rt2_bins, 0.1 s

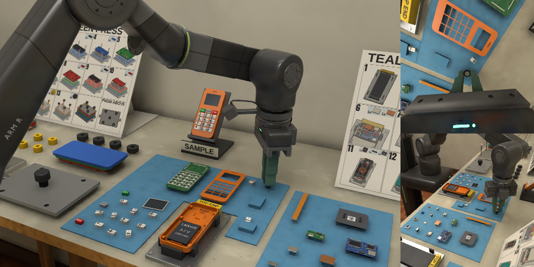R 600 -360 25, 0 0 -100, 87 50 0, 17. Camera -156 -531 454, 84 36 -40, 40 -92 1

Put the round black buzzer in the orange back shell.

0 120 131 131 129 127 140 230
